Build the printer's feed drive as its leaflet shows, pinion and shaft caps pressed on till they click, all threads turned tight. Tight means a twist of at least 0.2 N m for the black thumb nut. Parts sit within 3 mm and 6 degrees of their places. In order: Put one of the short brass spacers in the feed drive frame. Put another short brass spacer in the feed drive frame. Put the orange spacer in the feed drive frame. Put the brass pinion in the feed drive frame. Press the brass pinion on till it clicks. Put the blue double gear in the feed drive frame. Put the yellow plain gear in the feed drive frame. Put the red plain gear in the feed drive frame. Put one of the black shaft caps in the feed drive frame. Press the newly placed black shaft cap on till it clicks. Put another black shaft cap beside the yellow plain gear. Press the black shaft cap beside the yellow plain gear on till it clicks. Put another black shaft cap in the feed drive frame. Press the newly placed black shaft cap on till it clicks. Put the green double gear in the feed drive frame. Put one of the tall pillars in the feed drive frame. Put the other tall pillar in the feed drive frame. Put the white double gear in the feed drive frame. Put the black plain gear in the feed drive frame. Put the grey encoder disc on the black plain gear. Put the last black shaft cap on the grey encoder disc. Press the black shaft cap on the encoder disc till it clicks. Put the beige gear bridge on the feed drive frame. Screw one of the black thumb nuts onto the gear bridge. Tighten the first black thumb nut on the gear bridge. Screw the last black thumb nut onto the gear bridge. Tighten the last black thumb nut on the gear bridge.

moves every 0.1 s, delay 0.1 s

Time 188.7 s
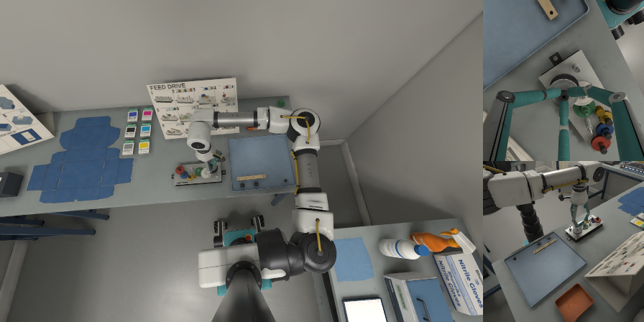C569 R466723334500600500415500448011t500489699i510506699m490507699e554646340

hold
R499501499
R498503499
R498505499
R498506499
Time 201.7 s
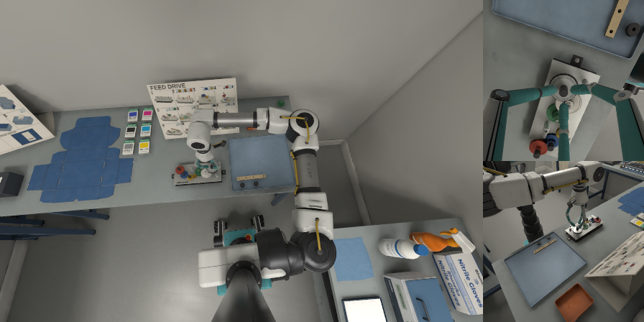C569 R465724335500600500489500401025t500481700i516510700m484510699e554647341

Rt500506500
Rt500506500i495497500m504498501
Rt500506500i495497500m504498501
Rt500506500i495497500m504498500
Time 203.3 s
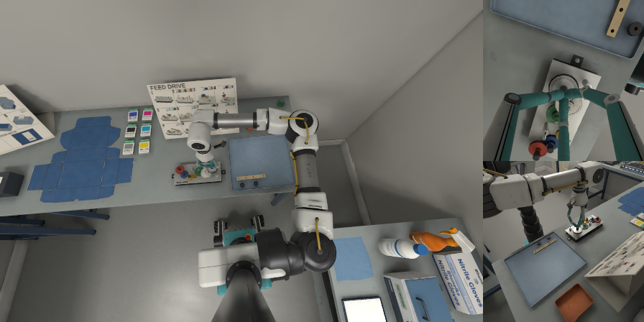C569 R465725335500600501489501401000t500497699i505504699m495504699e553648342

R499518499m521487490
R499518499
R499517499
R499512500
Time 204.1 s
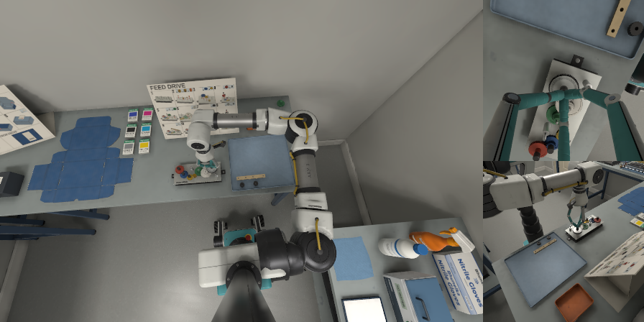C569 R465725335500600500489500401000t500497699i504503699m496503699e553648341

hold
R500495498
hold
hold
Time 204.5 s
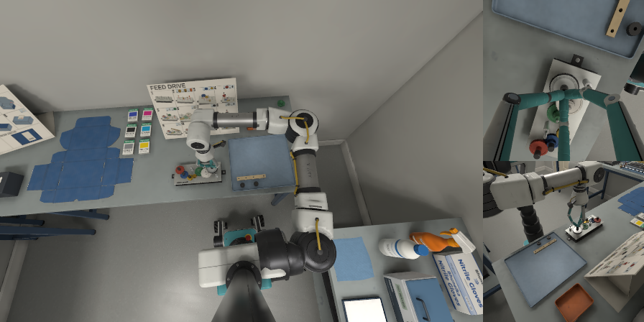C569 R465724335500600500489500401000t500497699i504503699m496503699e554648341

hold
R507495498t500514495i482489492m517489492
R516492496500499500500t500499498i496497496m503497496
R531490493500497500500t500482500i513507500m487507500
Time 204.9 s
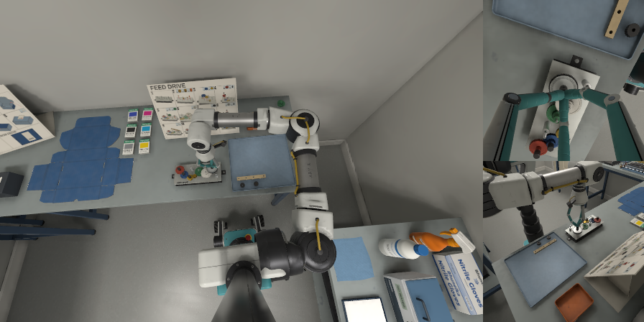C569 R467723334500600500490500401000t500496699i504503699m495503699e556647341

R545491490500495500500t500477501i519511501m482511501
R557494487500493500500
R565496485500492499500i509505501m492505501
R569499484499491499500t500499500i502501500m498501500
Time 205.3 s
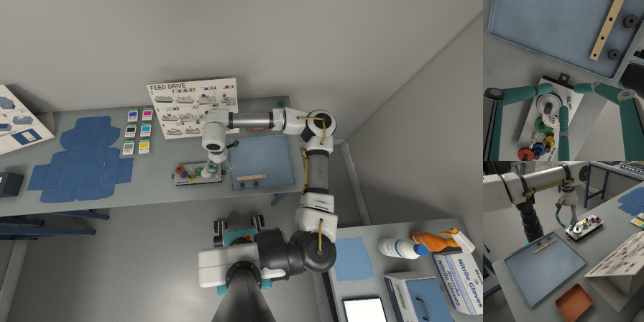C569 R484721331499600501496501400040t500473700i523514700m478513700e573646338

R570502484499490499500e572500477
R569509484499490499500e571505473
R565517485500491499500e567509470
R553527487500493499500
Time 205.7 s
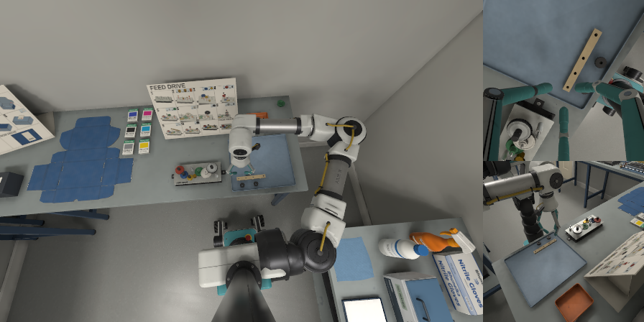C569 R506723326500600500507500400040t500473700i523514700m478514700e595647330

R540534490
R524533493
R512527496
R504517498
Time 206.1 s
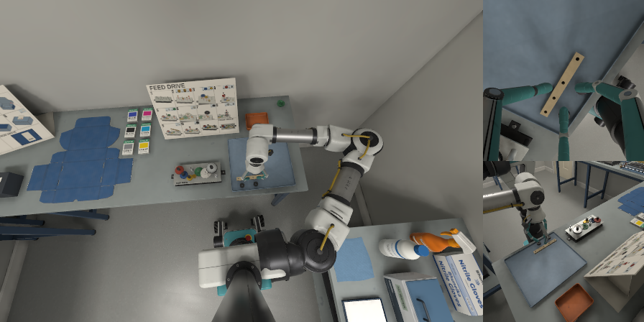C569 R517733324500600500511500401040t500473700i523514700m478514700e604653324

R500508499500499500500
hold
hold
hold
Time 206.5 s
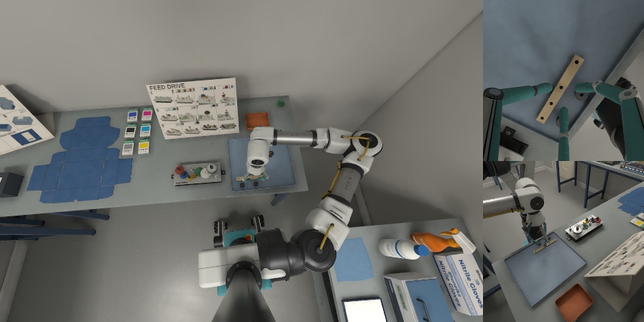C569 R517735324500600500512500401040t500473700i523514700m478514700e605654324

R499505499
R499510499
R499517499
R499519499
R499518499
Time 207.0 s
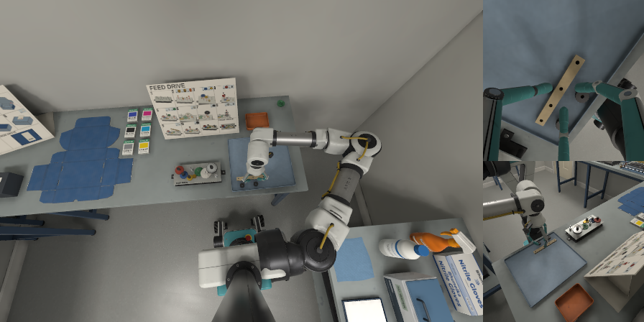C569 R517739324500600500512500401040t500473700i523514700m478514700e605656324

R499514499
R499508499
R499504499
hold
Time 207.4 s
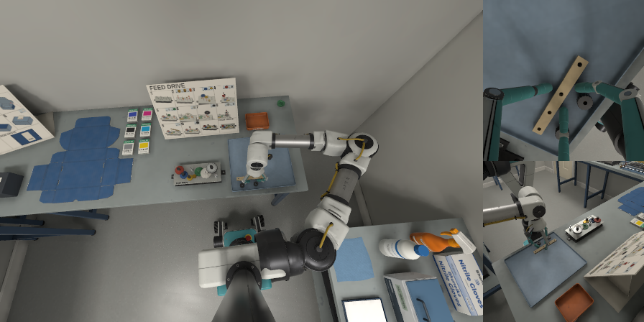C569 R517743324500600500512500401040t500473700i523514699m478513699e604658325

hold
Rt500505500i496497500m504497500
hold
Rt500505500
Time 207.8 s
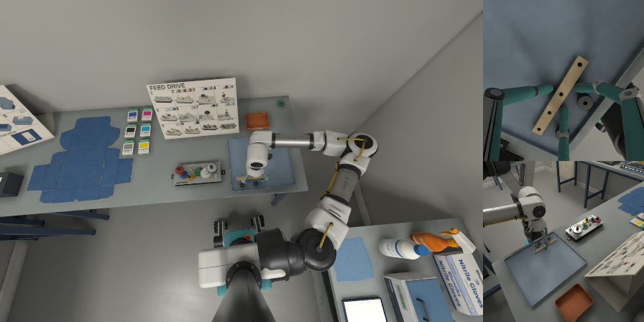C569 R517743324500600500512500401034t500477699i521512699m480512699e604658325

Rt500505500i496498500m504498500
Rt500505500i497498500m504498500
Rt500505500i497498500
Rt500505500i497498500m503497500
Rt500499500i497498500m499500500
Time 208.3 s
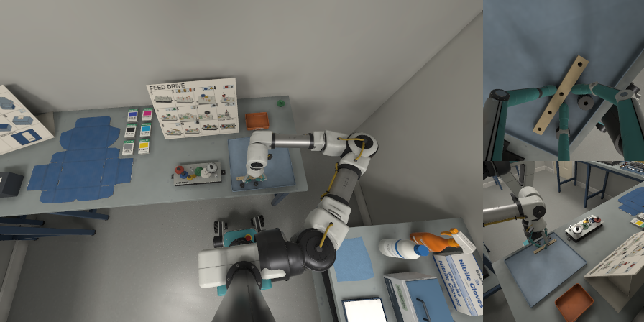C569 R517743324500600501512501401025t500481700i517510699m484510699e605658325

Rt500499500i496498500
Ri496497500m499500500
Ri501500500
Rt500505499i497498499m505497499
Rt500508497i493496497m509494497
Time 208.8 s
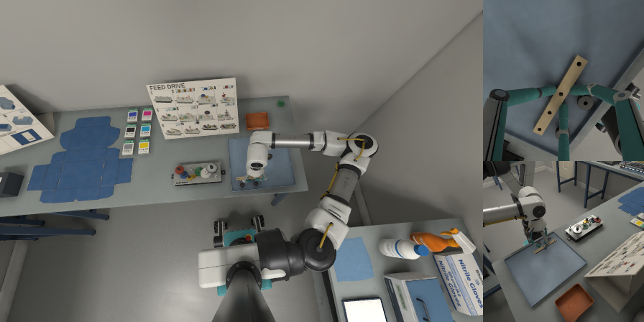C569 R517743324500600500512500401025t500481699i516509699m484510699e604658325

Rt500507498i493495498
R499496498t500507498m505495498
R499488498i497495499m502495499
R499475498i496496498m504496498e503486498
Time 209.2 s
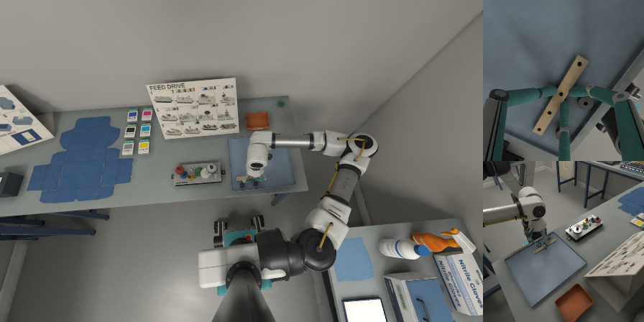C569 R517743324500600500512500401019t500482699i512509698m488509698e604658324

R498461498e503479498
R492450499500502500500e496474502
R483444500500505499500e487473508
R468451501500507499500e473475516
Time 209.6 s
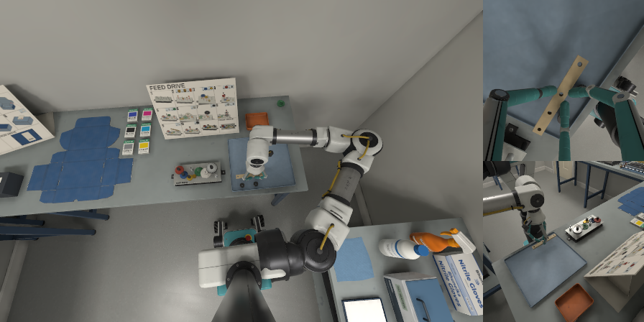C569 R515729324500600500510500400018t500482699i511509698m489509698e603650326

R452465501500509500500
R439481501499511500500
R432492502500512500500
R430497502500513500500
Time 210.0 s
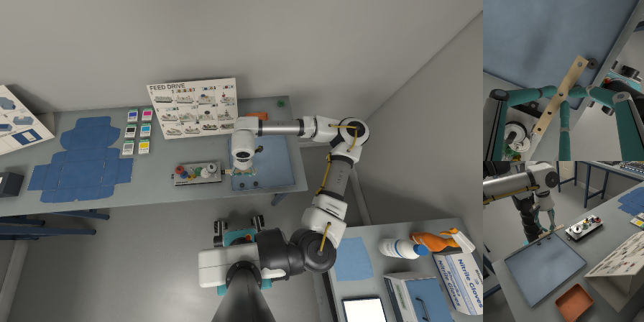C569 R498721325500600500498500400018t500482699i511509698m489509698e585646334

R430499502500513500500
R430499502500513500500
R430500502500513501500e435498510
R434501502501511501500
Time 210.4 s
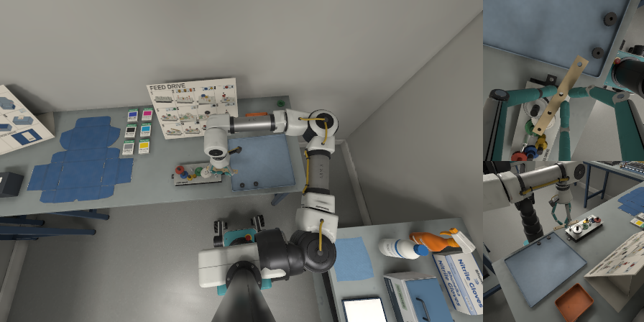C569 R476720326501600499483499401018t500482699i511509698m489509698e562645340

R440503501501509501500
R453505501501506501500
R468508500
R482509500501502501500
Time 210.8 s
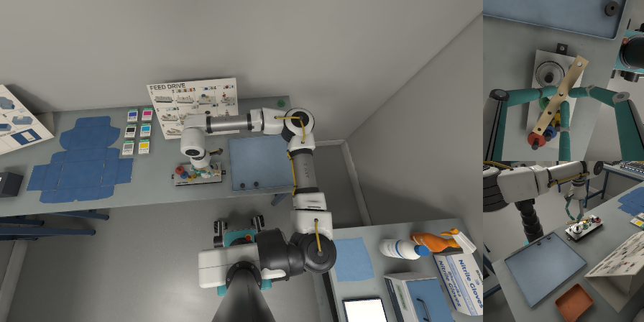C569 R460722327501600500475500403018t500482699i511509698m489509698e547645340

hold
hold
hold
hold
hold
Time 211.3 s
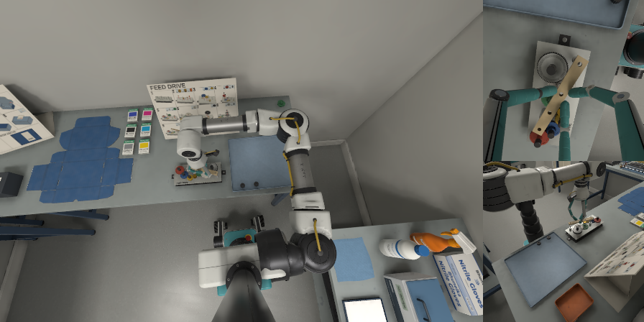C569 R458724327500600500474500403018t500482699i511509698m489509698e545646340

R499501499
R499504499
R499506499500501500500
R499507499
R499507499
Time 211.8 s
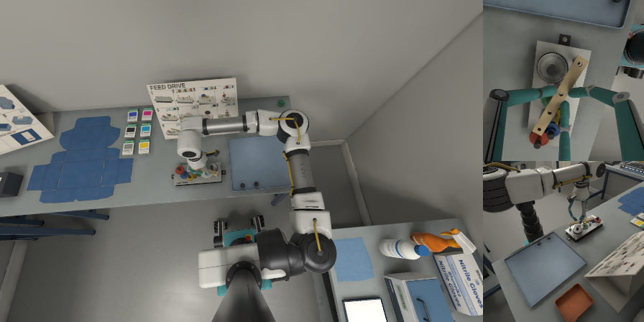C569 R457725327500600500474500403018t500482699i511509698m489509698e545647340

R499507499
R499506499
R499506499
R499506499
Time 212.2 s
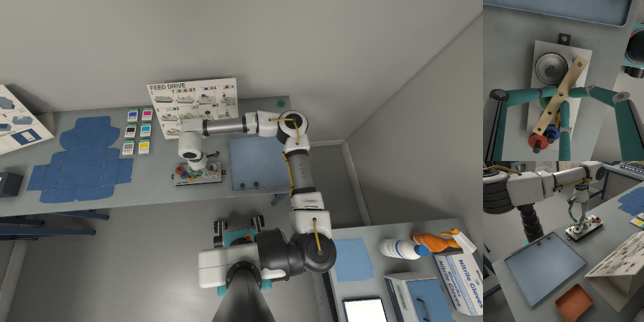C569 R457727327500600500474500404018t500482699i511509698m489509698e545648340

R499507499
R499507499
R499506499
R499504499
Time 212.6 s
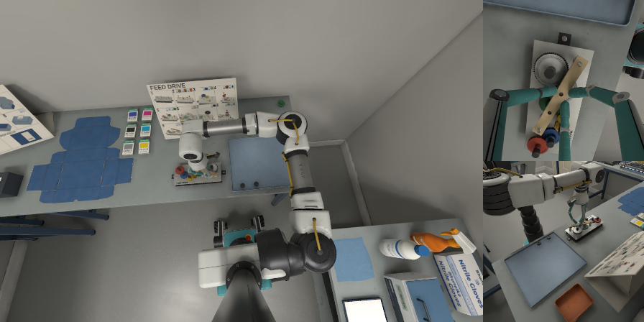C569 R457730327500600500474500404018t500482699i511509698m489509698e545650340

hold
hold
hold
Rt500503500i499498500m501498500
R500500499t500499500i501500500m499500500
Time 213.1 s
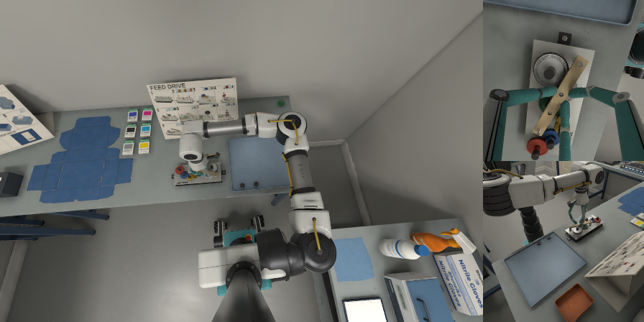C569 R457730327500600500474500404017t500482699i510509697m490509697e545650340

R500499499
R500496499t500498500i502501500m498501500
R499489499t500498500i503501500m498501500
R501480498500498499500t500497500i503501500m497501500
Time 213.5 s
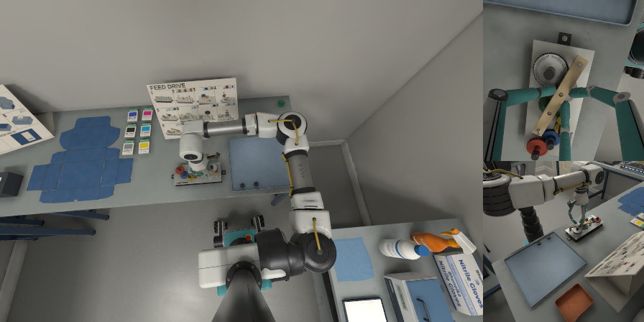C569 R457730327500600500474500404021t500480699i512510698m488510697e545649340

R511474495500491499500i504502501m496502501
R523473492500482500500t500498500i505502501m494501501
R534479490500466500500i505501501m494501501
R539486488500452500500i504500501m496501501
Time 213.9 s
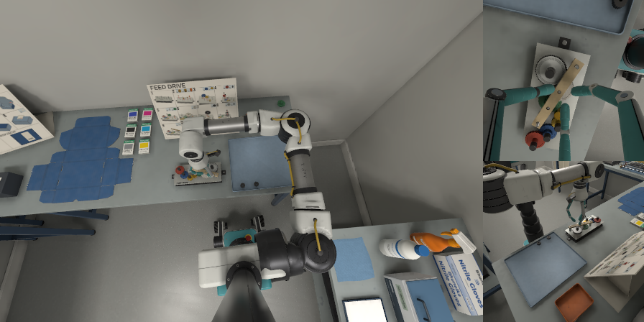C569 R462723326500600500485500401030t500477699i517512698m483511698e551645340

R539492488500442499500t500499500i503500501
R538496488500437499500m499500501
R535498488500436499500
R534499489500436499500m499500500
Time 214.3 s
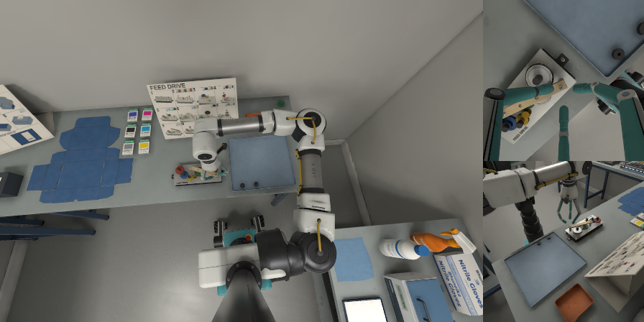C569 R475720322500600500547500412035t500476699i520512699m480512699e563646340

R533500489500436499500
R533501489500436499500e534504494
R533503489499435499500e536504493
R534505489499435500500
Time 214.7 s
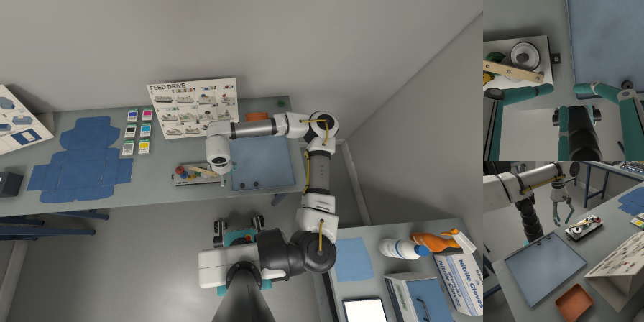C569 R486720319500600501594500465035t500476699i520512699m479512699e573647338

R535510489500435500500
R536516489500438500500
R533525490500448499500
R528532491500461499500
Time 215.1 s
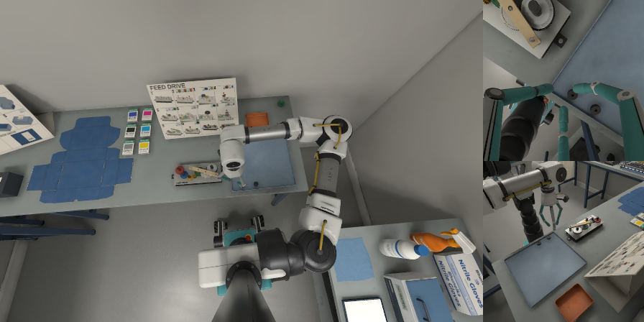C569 R497724316499600500594500535035t500476699i520512699m479512699e585651335

R518531494500477499500
R509526496500489500500
R503516497
hold
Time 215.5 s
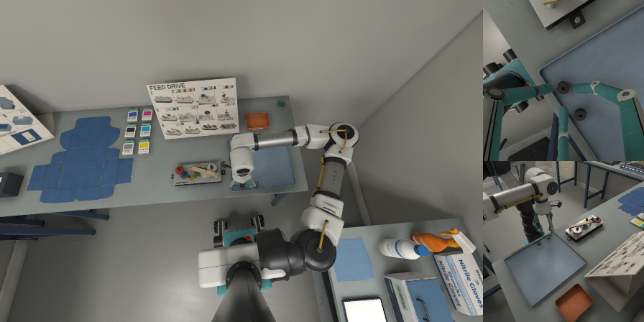C569 R503734314500600500581500559035t500476699i520512699m479512699e589657333

hold
hold
hold
R498504499
R498509499
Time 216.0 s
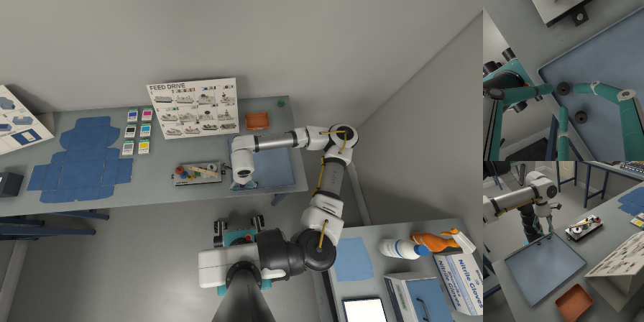C569 R503735314500600500581500559035t500476699i520512699m479512699e589657333

R498515499e500506499
R498517499
R499516499
R499513499
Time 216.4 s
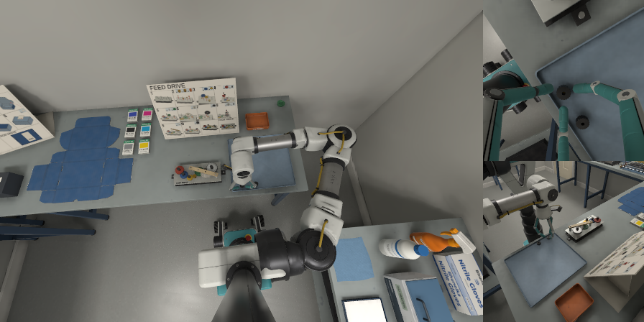C569 R503740314500600500581500559035t500476699i520512699m479512699e588659333

hold
hold
hold
hold
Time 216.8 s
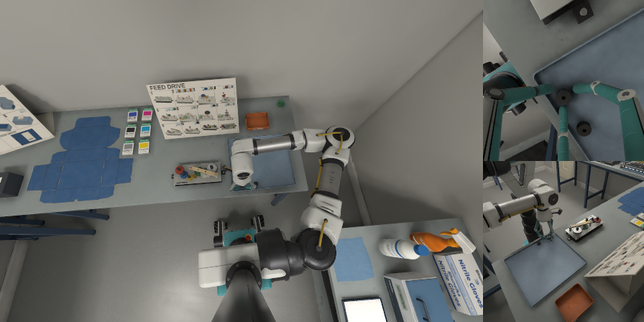C569 R503743314500600500581500559035t500476699i520512699m479512699e589661333

Rt500502500i498499500m502499500
Rt500504500i496497500m504498500
hold
Rt500504500i496497500m504498500
Rt500504500i496498500m504498500
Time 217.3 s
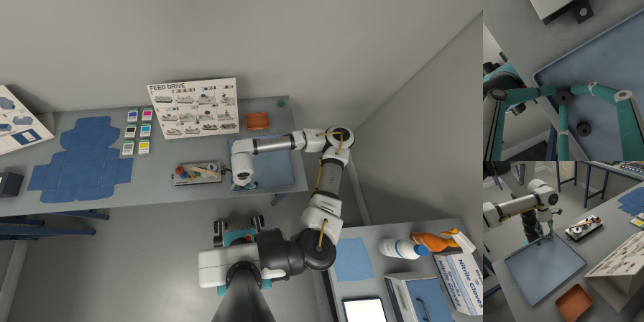C569 R503743314500600500581500559026t500480699i516509699m483510699e589661333

Rt500504500i496498500m504497500
Rt500504500i499500500m500499500
Rt500502500i496498499m503498499
Rt500505498i491495497m509495497
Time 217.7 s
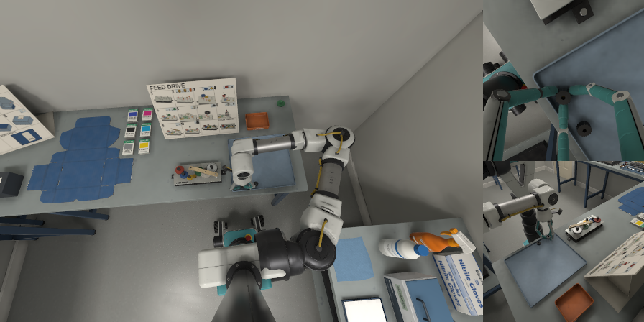C569 R503743314500600500581500559022t500483700i515509700m484510700e589661333

Rt500509496i486491494m515492494
R499498499t500510496
R499492499t500509497
R498482500i487494495m513492495
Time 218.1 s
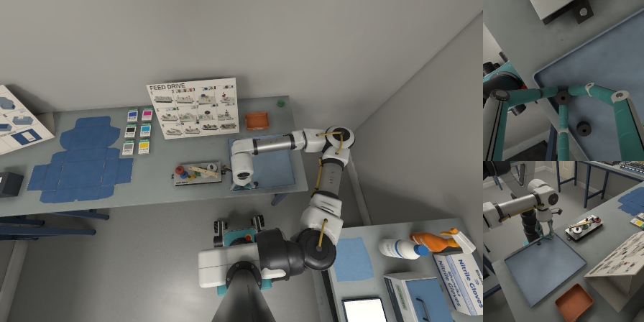C569 R503743314500600500581500559020t500484698i514507699m485509699e589660333

R496468500
R491457501500499500500
R479452505500495500500
R466452509500488499500
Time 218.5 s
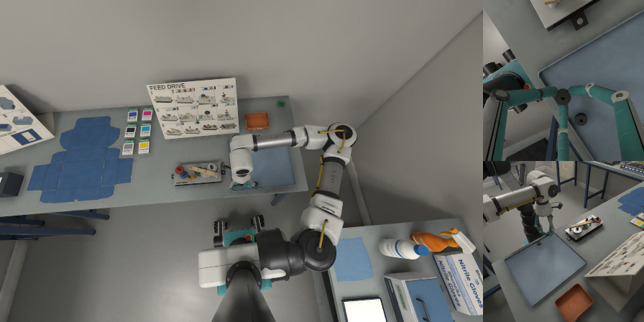C569 R500731315500600500580500560020t500484698i513507699m485509699e586654334

R453461513500473499500
R444471515500458500500e449484514
R442484515500447500500e448491512
R443491515500441500500
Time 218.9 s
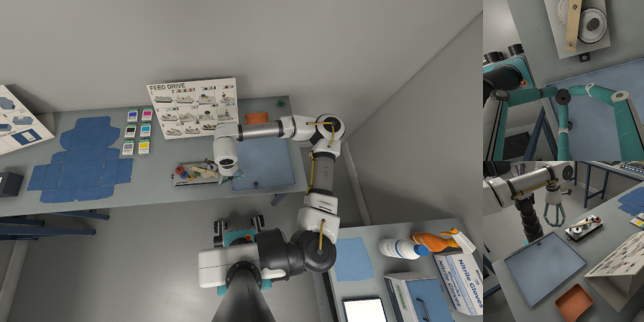C569 R484720320500600500551500586020t500484698i513507699m485509699e570648339

R446496514500439500500
R448498514500438501500
R449499514500438501500
R449500514500438501500
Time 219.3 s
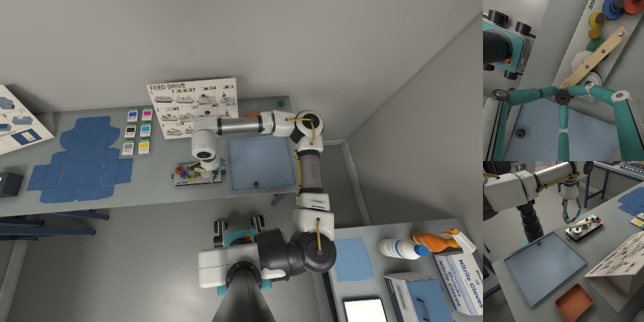C569 R467719325501600499485501599020t500484698i513507699m485509699e554649340

R447501514501438501500
R445502515501439501500
R446503514501445501500
R451505513501454500500
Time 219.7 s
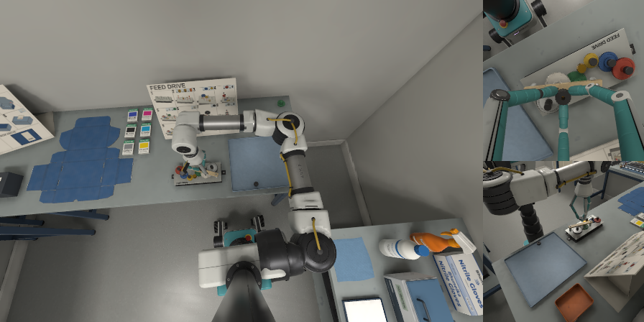C569 R450720330501600499426501567020t500484698i513507699m485509699e538650340

R463508510501468500500
R474509506501481501500
R486507503
R494503501500497501500
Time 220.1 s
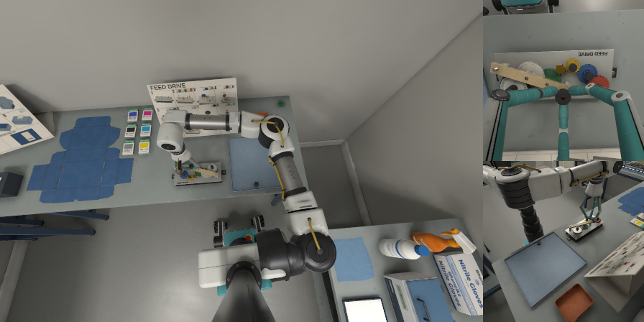C569 R441723333500600500410500544020t500484698i513507699m485509699e529651338

hold
hold
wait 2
R498501499
R497503498
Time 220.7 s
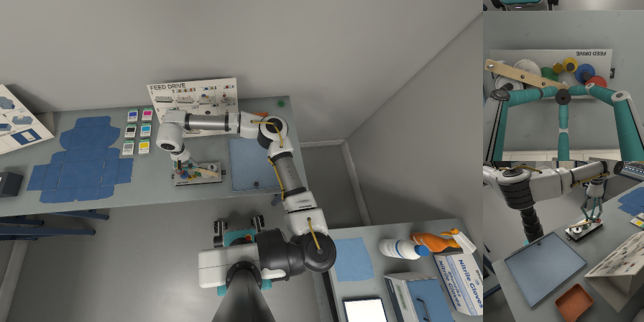C569 R440723333500600500410500543020t500484698i513507699m485509699e529652338

R497505498
R498505498
R499505499
R500505499
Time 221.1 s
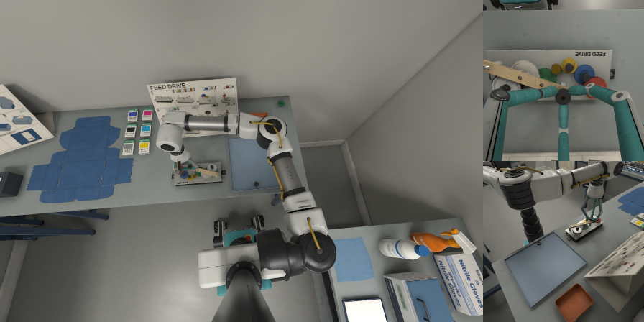C569 R440725333500600500410500543020t500484698i513507699m485509699e529653338

R500506499
R500505499
R499504499
R499499499
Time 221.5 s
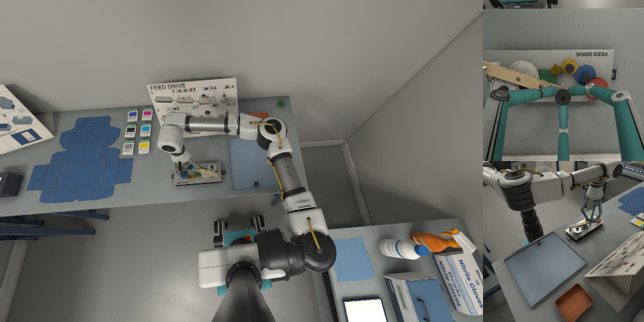C569 R440727333500600500410500543020t500484698i513507699m485509699e529654338

hold
hold
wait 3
R499500499500503500500
R499500499500521500500t500513496i482491493m519490493
